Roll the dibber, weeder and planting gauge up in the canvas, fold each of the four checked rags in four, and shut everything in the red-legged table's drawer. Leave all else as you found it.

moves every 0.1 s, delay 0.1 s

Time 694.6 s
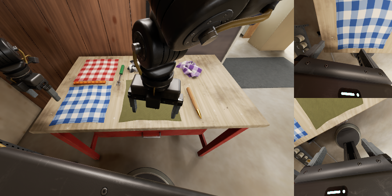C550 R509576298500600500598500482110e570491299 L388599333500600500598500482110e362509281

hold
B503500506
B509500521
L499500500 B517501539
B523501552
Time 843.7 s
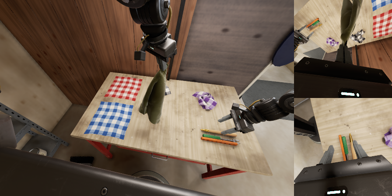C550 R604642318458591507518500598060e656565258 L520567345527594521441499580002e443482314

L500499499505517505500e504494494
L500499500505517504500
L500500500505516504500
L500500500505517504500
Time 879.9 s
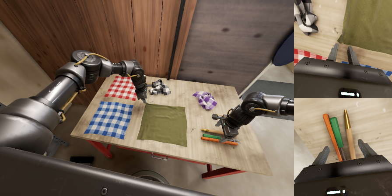C550 R614668318500600500517500598090e644559282 L501662379519598506483509402030e444564343

R503515499e499512499
R502515499 L500500499
R501514499
R501512500
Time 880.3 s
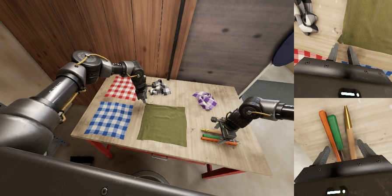C550 R615674318500600500517500599087e643564282 L501662379519598506483509402030e444564343

R500510500
R500506500
R500504500
hold
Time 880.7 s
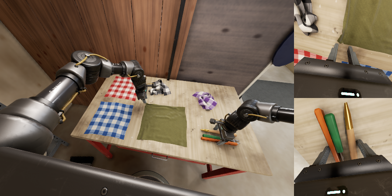C550 R615678318500600500517500598087e643566282 L501662379519598506483509402030e444564343

hold
R499500500
hold
hold
R500500500500500500493
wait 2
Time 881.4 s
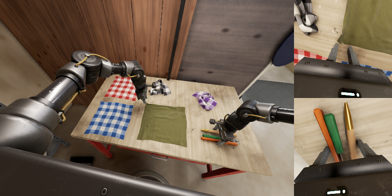C550 R615678318500600500517500598087e643566282 L501662379519598506483509402030e444564343

hold
R500499499500500500494
R500499498
R499500498500500500494
